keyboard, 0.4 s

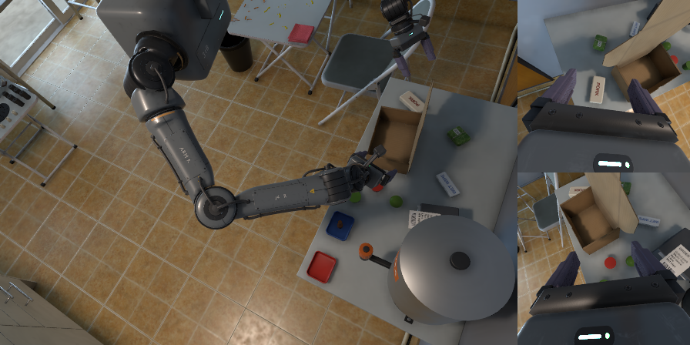R 146 1011 488, 49 71 52, 73 0 -69, 94. L 329 1010 845, 37 71 -61, -86 0 -52, 94. Base. Camera 1217, -19 88 43, 98 22 0

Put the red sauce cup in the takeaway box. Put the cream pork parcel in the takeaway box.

R> f36 L> a1 f36 s1
